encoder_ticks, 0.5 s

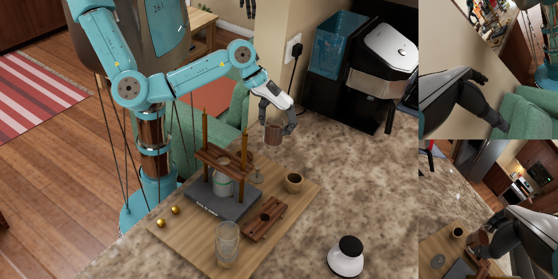R joints 43 29 -38 94 23 -82 40, 555 -216 269, 1 0 -100, 100 -9 1, 49, tips 15 13 125, 21 77 126, 3 76 126. L joints 71 115 -106 104 137 -46 -92, 200 510 243, 0 0 -100, -64 77 0, 96, tips 15 12 123, 21 -106 124, 4 -106 125. Torso joints 582. Base. Camera 738 -1031 938, -32 68 -66, 91 42 -1
2536,2375,1610,3118,2311,1112,2509,49,15,13,125,21,77,126,3,76,126,2856,3353,845,3237,3601,1519,1004,96,15,12,123,21,-106,124,4,-106,125,582,0,0,2048

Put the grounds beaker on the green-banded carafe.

2429,2612,1700,3320,2583,1190,2307,34,17,41,119,20,60,122,4,65,123,2855,3354,847,3238,3600,1519,1006,96,15,12,123,21,-106,124,4,-106,125,581,0,0,2048
